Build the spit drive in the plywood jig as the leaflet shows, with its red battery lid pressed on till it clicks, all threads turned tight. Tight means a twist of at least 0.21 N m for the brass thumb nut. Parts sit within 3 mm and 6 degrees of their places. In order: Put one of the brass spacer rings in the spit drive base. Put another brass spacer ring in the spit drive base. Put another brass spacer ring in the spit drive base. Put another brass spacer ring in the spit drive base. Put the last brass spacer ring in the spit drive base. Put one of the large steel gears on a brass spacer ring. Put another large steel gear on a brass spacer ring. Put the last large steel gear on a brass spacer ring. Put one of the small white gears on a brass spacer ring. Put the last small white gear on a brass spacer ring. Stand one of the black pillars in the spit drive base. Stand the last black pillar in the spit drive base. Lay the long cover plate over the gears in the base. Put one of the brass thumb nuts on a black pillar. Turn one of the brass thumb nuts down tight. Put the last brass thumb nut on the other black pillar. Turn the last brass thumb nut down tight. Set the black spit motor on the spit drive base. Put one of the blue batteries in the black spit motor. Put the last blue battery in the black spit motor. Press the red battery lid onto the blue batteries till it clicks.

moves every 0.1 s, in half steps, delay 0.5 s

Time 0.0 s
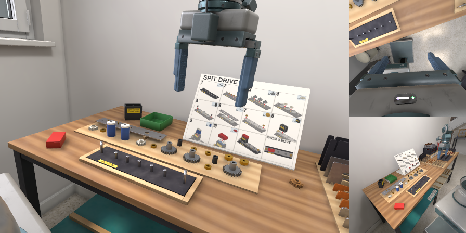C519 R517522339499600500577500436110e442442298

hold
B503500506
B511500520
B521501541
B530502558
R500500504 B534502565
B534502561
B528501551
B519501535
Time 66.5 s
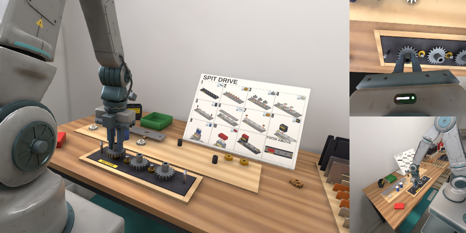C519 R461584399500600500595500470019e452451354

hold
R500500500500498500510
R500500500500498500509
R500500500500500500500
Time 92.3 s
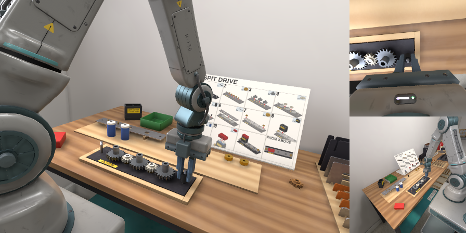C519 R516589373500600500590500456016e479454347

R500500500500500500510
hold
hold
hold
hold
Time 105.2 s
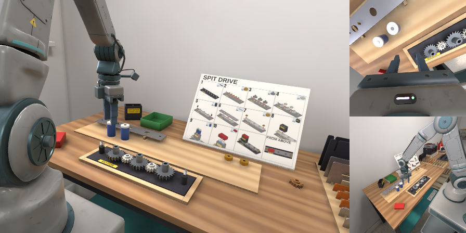C519 R452570421500600500560500420045e444452356

R513500547502540499500
R513500545502540499504
R511500546502540499500
R512500548500540500504
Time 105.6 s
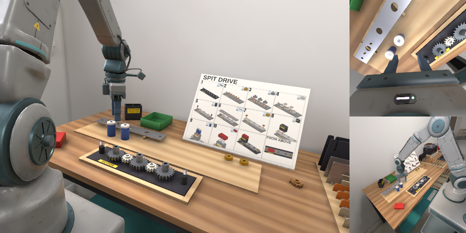C519 R454569431500600500535500406053e443455363

R512502548500540500500
R512508548500540500504
R511518546502540499500
R511530546501540502500
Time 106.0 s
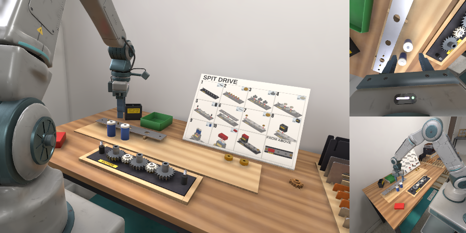C519 R456569440500600500508500400060e441459369

R509548538501532502500
R508560527500522500500
R504552513502512499500
R502532504502506499503
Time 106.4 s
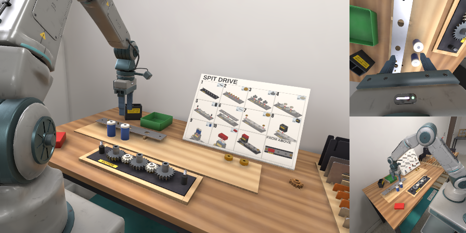C519 R458570450500600500480500402068e440465377

R500516500
hold
R500504500
hold
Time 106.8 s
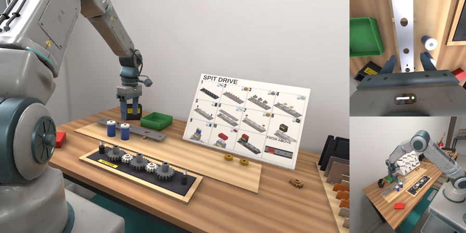C519 R460577457499600499460499408068e439473385

hold
R500500500
hold
R500504500
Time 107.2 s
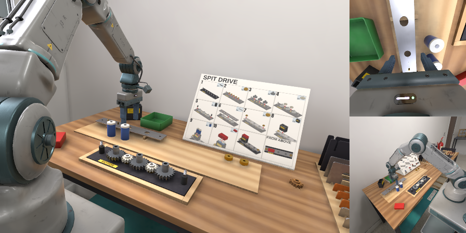C519 R460583458500600500456500410071e439476387

R500510500500498500500
R498522501
R498534501
R498538501
R500530500
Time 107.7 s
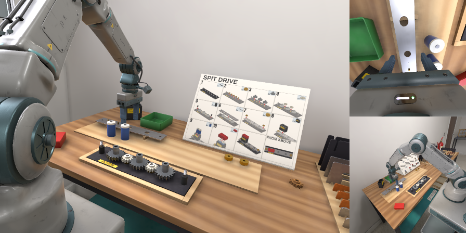C519 R460584458500600500456500410071e439476387

R500518500
hold
hold
hold
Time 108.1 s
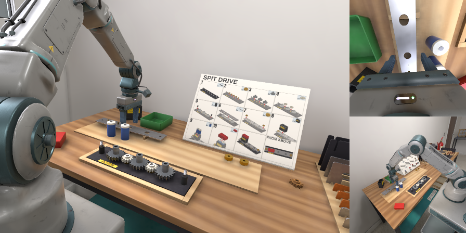C519 R460589458500600500457500410071e439478389

R500500500500500500473
hold
hold
hold
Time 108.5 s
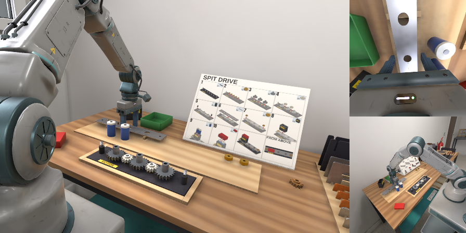C519 R460592458500600500457500410071e439480390

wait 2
R502482499
R501462497
R504426489
R507398472
R518398445
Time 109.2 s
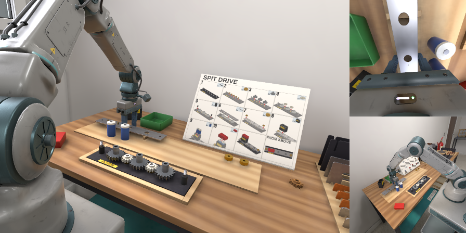C519 R460592458500600500457500410054e439480390

R526418419
R534452400
R536474390
R537490383
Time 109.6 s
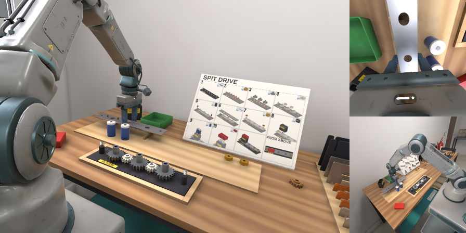C519 R460583457500600500457500410054e439476388

R535494383498502501500
R537496383
R537496383
R537496383
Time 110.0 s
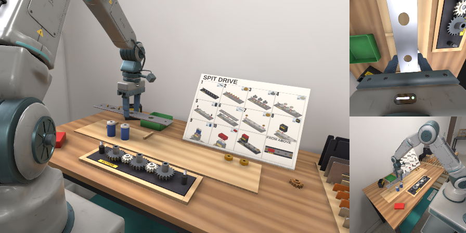C519 R466570440500600500457500410054e441462373

R536498385500502500500
R533516393
R528534409
R518546440
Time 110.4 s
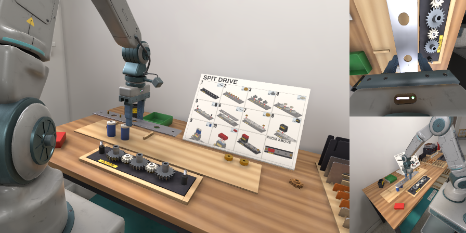C519 R473569417500600500457500410054e444453359

R509544472
R503532492
R501518497
R500506500
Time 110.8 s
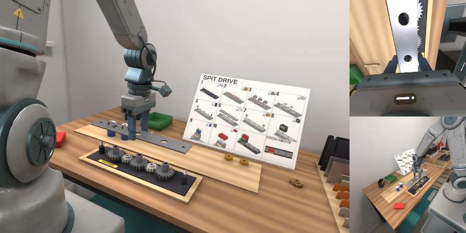C519 R480571395500600501456500410054e448447345

hold
R500498500
R500498500
hold
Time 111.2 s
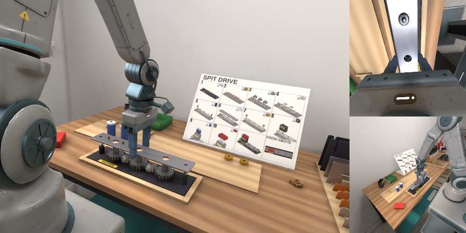C519 R482580390500600500456500410054e451449349

hold
hold
hold
hold
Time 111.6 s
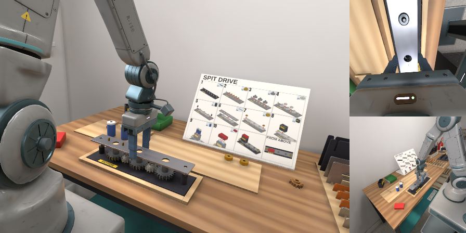C519 R482581390500600500456500410054e451449350

hold
R502500499
R502502499
R502506499
R500506500
R500508500
R500506500
R499508498
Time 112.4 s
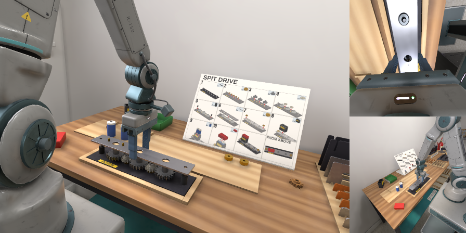C519 R482581390500600500456500410054e451449351

R499506498
R500508500
R502506499
R502506499
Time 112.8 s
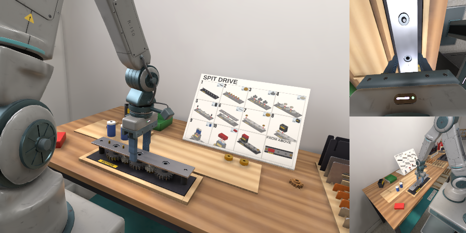C519 R482584390500600500456500410054e452450353

R500504500
hold
hold
R500502500500500500510
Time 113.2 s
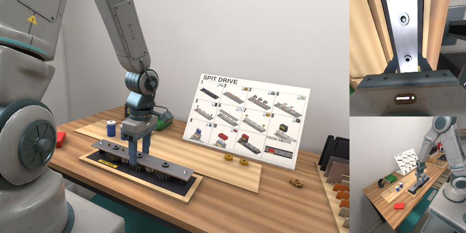C519 R482586390500600500456500410054e453451355

R500502500500500500508
hold
hold
hold
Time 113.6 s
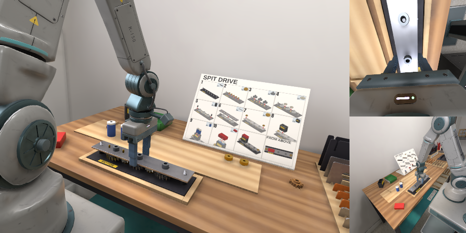C519 R482587390500600500456500410054e453452356

hold
R500484500
R507464501500498500500
R534448506500490500500
R566446513500482500496
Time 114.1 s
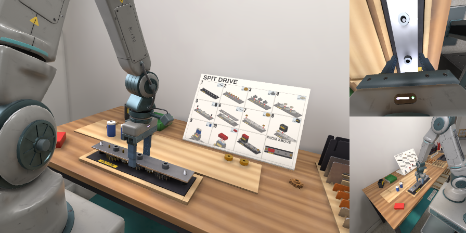C519 R482587390500600500456500410062e453452356

R596464521500474500500
R612484522500468500500
R619500523497466499500
R620502525499464498495
R620500525500464500500
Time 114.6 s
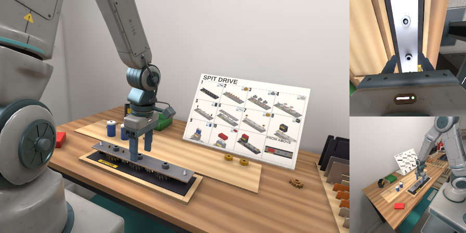C519 R484581390500600500458500409062e452450352

R619498523500466500500
R619500523500466500500
R619500525501466497496
R620500525501466497500
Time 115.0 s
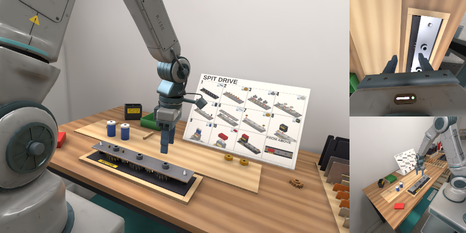C519 R505577394500600500478500403058e461452355

R620500525500466500497
R620500525500464500500
R616504525500466500500
R595522519501472497500
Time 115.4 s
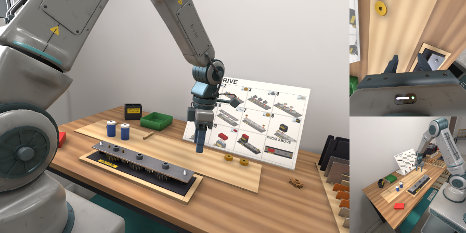C519 R529577399499600500502500400053e475460361

R570540513501480497500
R539542508
R515532504500496500500
R501518502
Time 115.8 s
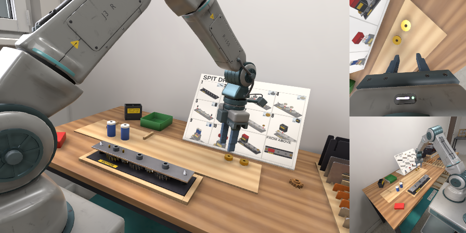C519 R553577404499600500526500403046e490470365

R498510501
hold
hold
hold
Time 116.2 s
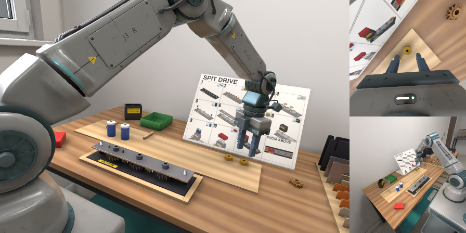C519 R568583407500600500540500408046e501481367

R500506500
R500514500
R500526500
R500532500
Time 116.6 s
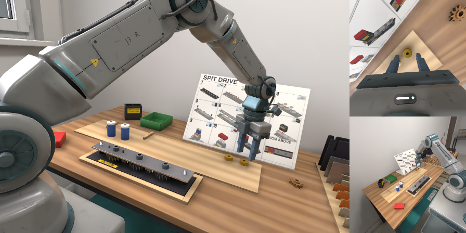C519 R568585407500600500540500409046e502483368

R501528502
R501520502
R500510500
hold
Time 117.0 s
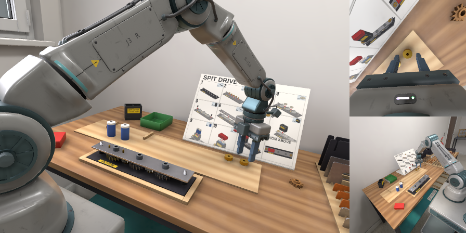C519 R568587407500600500540500409046e503483368

hold
R500498500502500499473
hold
R500498500500500500500
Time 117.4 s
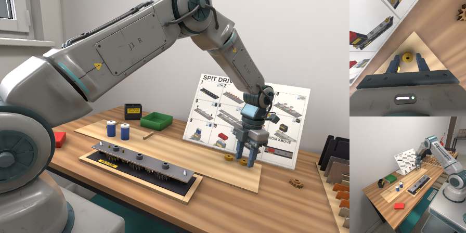C519 R568592407500600500540500409046e504486369

hold
hold
R500500500
hold
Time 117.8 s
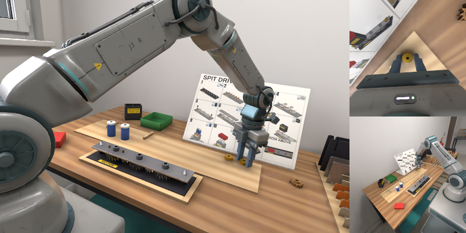C519 R568593407500600500540500409029e504486369

hold
R500482500
R497462499
R488430493500496500500
R474412482500490500500
R451412466500480500500
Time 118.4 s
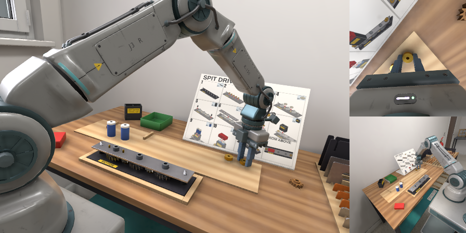C519 R568593407500600500540500409029e504486369

R426434451500472500500
R408462442498466501500
R402482438498462501500
R398496435498462501500
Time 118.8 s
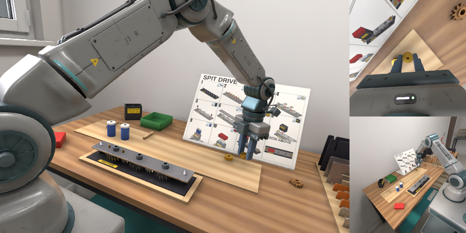C519 R567583406500600500542500409029e502482368

R397500434499462503500
R397500434499462503500
R400500435498462501500
R401504436500462500500
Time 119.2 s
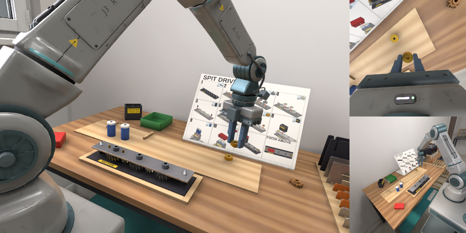C519 R552572397501600500559500419029e491466358

R408510442500466500500
R436522459500476500500
R466532479498486501500
R488530494
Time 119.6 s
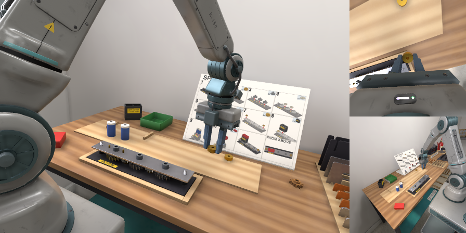C519 R532571384500600500578500438029e480455347

R497520499
R500508500
R500504500
R500502500
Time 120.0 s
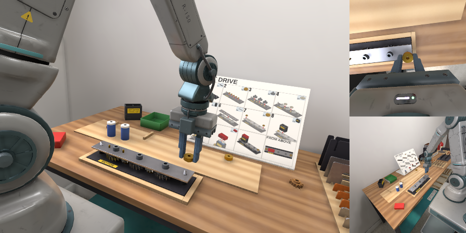C519 R516574374501600501589499455029e470449338

hold
hold
hold
hold
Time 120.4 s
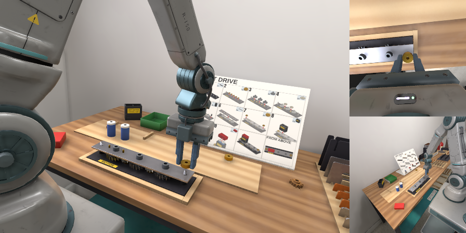C519 R516578373500600500590500456029e472450340

R500502500
R500506500
R500510500
R500510500
R499508498
R499508498
R500510500
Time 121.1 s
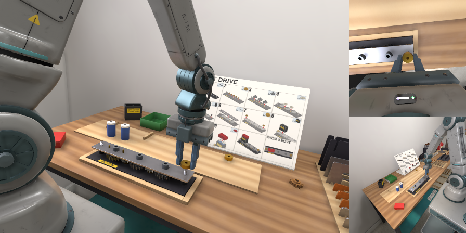C519 R516579373500600500590500456029e473450340

R500510500
R500508500
hold
R500500500
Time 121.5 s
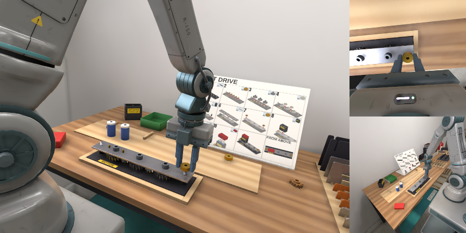C519 R515581373500600500590500456029e474451341

hold
hold
hold
hold
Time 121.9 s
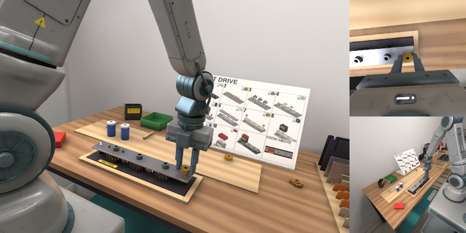C519 R516582373500600500590500456029e475451342

hold
R498500501500544500500
R498500501500590500500
R500500500500616500500
R500498500502616499500
R500498500502616499500
R500498500502616499500
R499498498503618501500
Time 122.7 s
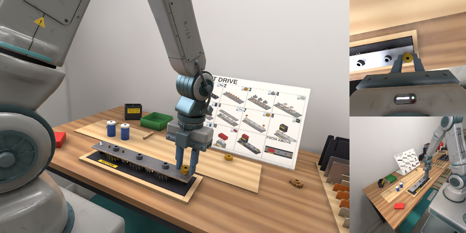C519 R516582373500600500580500440029e475451343

R499498498502618499500
R499498498502616499500
R501498497500616500500
R501498497502616499500
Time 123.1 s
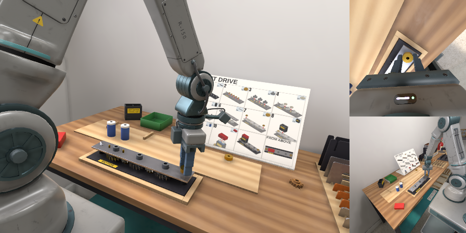C519 R516582373500600500513500401029e471452347

R501498497502618499500
R500498496500616500500
R500498496500616500500
R500498496500616500500
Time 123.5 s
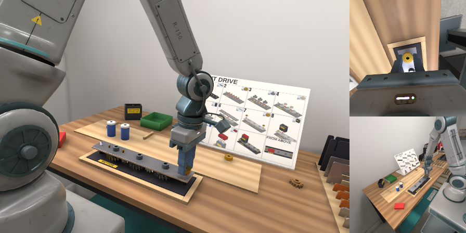C519 R516582374500600500438500422029e467453352

R500498496500610500510
R500498496500572500506
R498498496500530500500
hold
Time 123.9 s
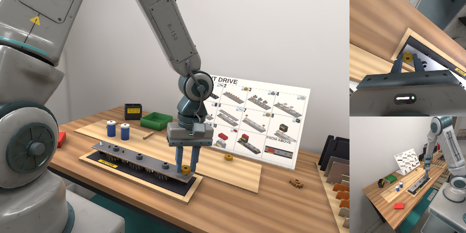C519 R516582374500600500400500491029e463454357

R500502500498494501500
R500500500497456499500
R500500500500416500500
R500498500500390500500
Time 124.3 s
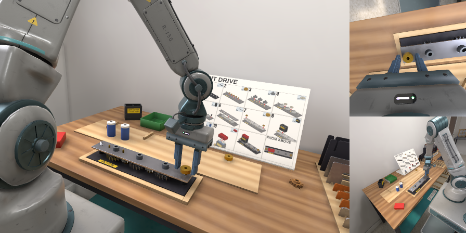C519 R516582373500600501414500550035e459456363

R502500499500386500500
R501500502500386500500
R500498500500386500500
R500498500500386500500
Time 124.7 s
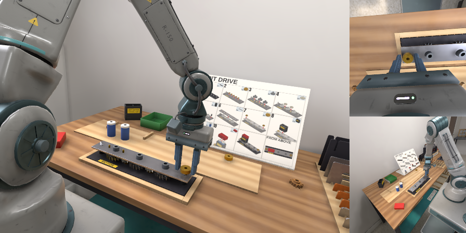C519 R516582373500600500406500534035e459456363

R498498501498386501500
R498500501498388501500
R500500500500388500500
R500500500500386500500
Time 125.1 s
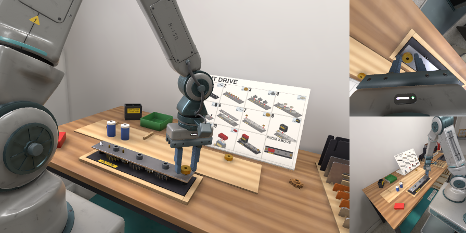C519 R516582373500600500409500458035e464454356

R500500500500386500500
R500500500498386501500
R500500500498386501500
R500500500500386500500
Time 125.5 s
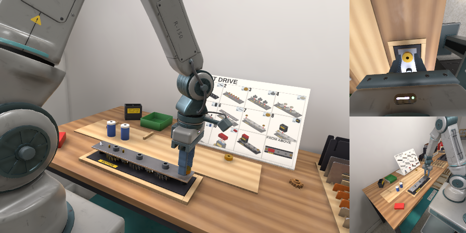C519 R515582373500600500465500406035e468452351

R500500500500388500500
R500500500500388500500
R500500500500386500500
R500500500500386500500
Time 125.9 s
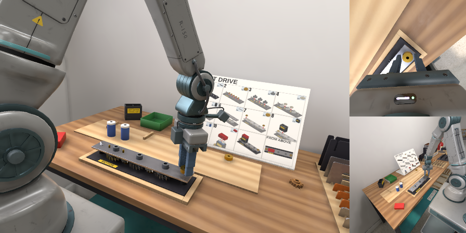C519 R516582373500600500542500409035e472451346

R500500500499386498500
R500500500499386498500
R500500500498386501500
R500500500498388501500
